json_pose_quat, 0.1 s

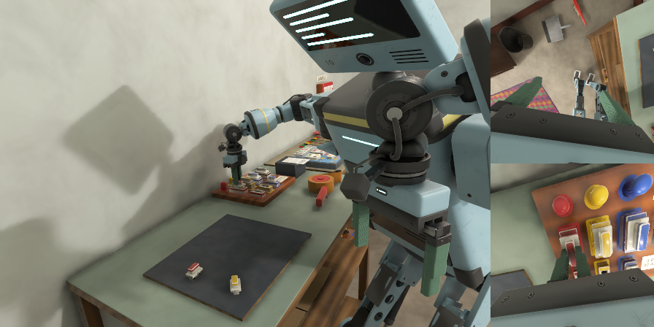R 271 -642 76, 0 0 -100, -81 -58 0, 14. L 345 260 267, 0 0 -100, 0 -100 0, 110. Base. Camera 645 541 539, -32 -90 -30, -93 36 -9
{"right": {"position": [0.271, -0.642, 0.076], "rotation": [0.000, -0.889, 0.458, 0.002], "gripper": 0.014}, "left": {"position": [0.345, 0.260, 0.267], "rotation": [0.001, 1.000, 0.001, 0.001], "gripper": 0.110}, "base": [0.000, 0.000, 0.000]}

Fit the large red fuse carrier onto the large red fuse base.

{"right": {"position": [0.271, -0.642, 0.070], "gripper": 0.000}, "left": {"position": [0.345, 0.259, 0.267]}}
